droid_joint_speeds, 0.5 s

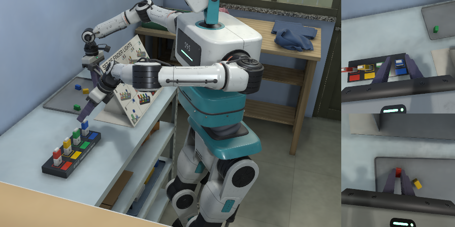R joints 79 80 -108 65 -75 70 -156, 344 -622 21, -10 9 -99, 69 72 0, 16. L joints 94 -6 -111 85 -117 52 -113, 489 -183 122, 43 -35 -83, -63 -78 0, 46. Torso joints 384. Base. Camera 708 1246 962, -33 -80 -50, -93 35 4

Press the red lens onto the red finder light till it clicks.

[0.15, 0.11, 0.11, 0.13, -0.13, 0.22, 0.07, 0.94, 0.08, 0.08, 0.03, 0.18, -0.01, 0.21, 0.30, 0.64, 0.000, 0.000, 0.000, 0.000]
